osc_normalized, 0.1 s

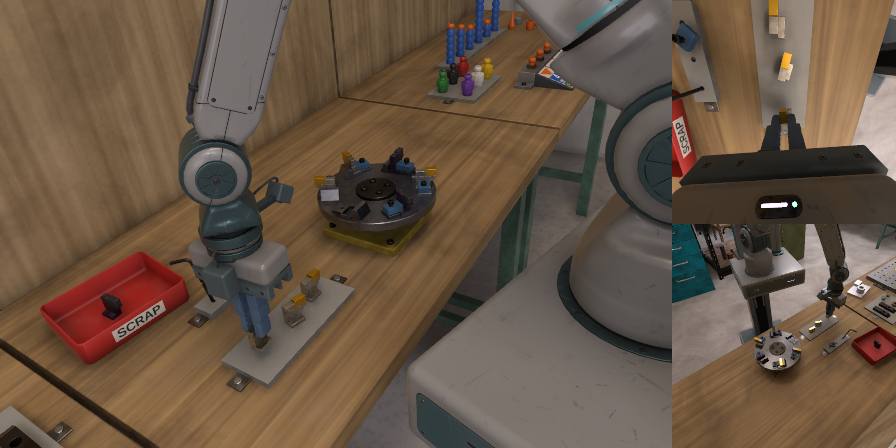R 416 227 61, -1 0 -100, -94 -33 2, 10. Base. Camera -51 444 525, 66 -51 -55, -66 -75 -10

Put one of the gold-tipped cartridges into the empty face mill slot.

[0.005, -0.004, 0.143, 0.000, -0.002, -0.014, 1.00, 0.000, 0.000, 0.000]
